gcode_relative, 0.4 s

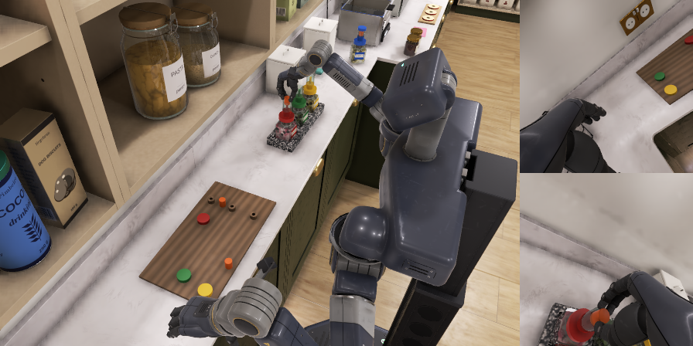R 525 -463 207, 0 0 -100, 95 -32 0, 15, tips 15 31 125, 23 61 125, 6 60 125, -10 43 56, -22 42 51. L 299 457 259, 0 0 -100, -100 0 0, 96, tips 15 12 123, 21 -106 124, 4 -106 125, -13 -107 122, -28 -104 102. Base. Camera 37 760 1047, 32 -66 -68, -90 -44 0

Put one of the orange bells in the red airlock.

T1 G91 G1 X0.5 Y0.0 Z-0.8 A0.0 B0.0 C0.0 S18.5
T1 M100 (thumb) -1.0 -13.6 3.1
T1 M100 (index) 1.2 6.9 0.8
T1 M100 (middle) 0.5 7.9 2.0
